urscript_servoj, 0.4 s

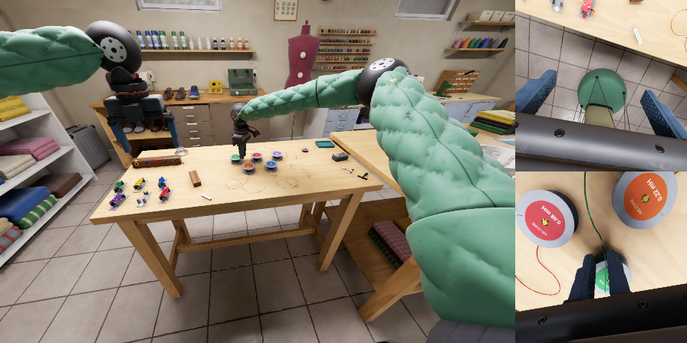R joints 111 26 -123 82 -68 71 -9, 905 -130 45, 0 0 -100, -83 55 0, 16. L joints 112 47 -88 119 111 -98 73, 623 154 271, 0 0 -100, 0 -100 0, 110. Torso joints 544. Camera 150 -20 480, 79 -20 -58, -24 -97 0
servoj([1.9342, 0.4600, -2.1409, 1.4391, -1.1793, 1.2334, -0.1641]) # right
rq_move(218) # right
servoj([1.9520, 0.8258, -1.5405, 2.0743, 1.9413, -1.7123, 1.2776]) # left
rq_move(0) # left
set_torso([0.544])

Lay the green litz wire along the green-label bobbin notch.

servoj([1.9859, 0.4687, -2.1080, 1.4359, -1.1565, 1.2999, -0.1706]) # right
rq_move(132) # right
